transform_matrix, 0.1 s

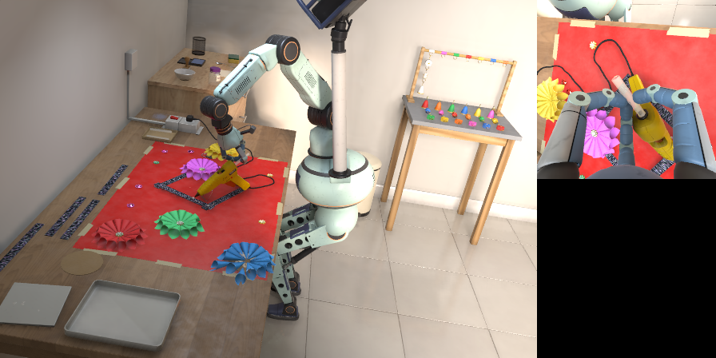R 261 312 882, -40 -33 -86, 26 86 -45, 6, tips 0 -7 132, 16 8 133, -6 3 133. Base. Camera 75 2082 1722, 4 -89 -45, -99 -10 13
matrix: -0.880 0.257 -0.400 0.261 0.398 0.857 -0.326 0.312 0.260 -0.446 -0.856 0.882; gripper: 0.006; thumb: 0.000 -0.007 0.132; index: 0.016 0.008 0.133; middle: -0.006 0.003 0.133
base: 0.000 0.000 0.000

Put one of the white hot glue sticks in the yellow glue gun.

matrix: -0.880 0.257 -0.400 0.262 0.399 0.857 -0.326 0.314 0.259 -0.446 -0.857 0.881; gripper: 0.000; thumb: 0.000 -0.004 0.130; index: 0.010 0.006 0.129; middle: 0.000 0.001 0.129
